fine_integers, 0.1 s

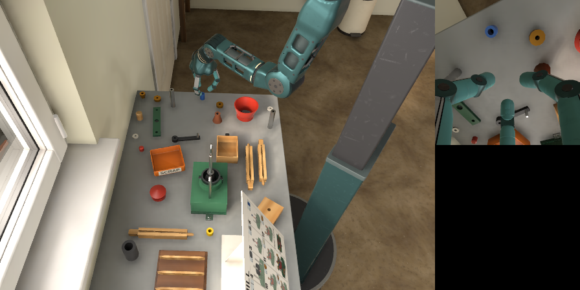R 482 -46 119, 2 1 -100, -95 31 -2, 36, tips 0 -26 152, 23 13 153, -23 13 153. Base. Camera -158 759 1042, 36 -52 -78, -80 -60 3
48196,-4636,11949,-18376,25182,-35,3598,0,-2649,15219,2267,1309,15278,-2269,1310,15252,0,0,0

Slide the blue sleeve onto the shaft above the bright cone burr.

51255,-7963,9841,-17325,26058,16,3612,0,-2658,15218,2210,1230,15276,-2209,1229,15249,0,0,-2
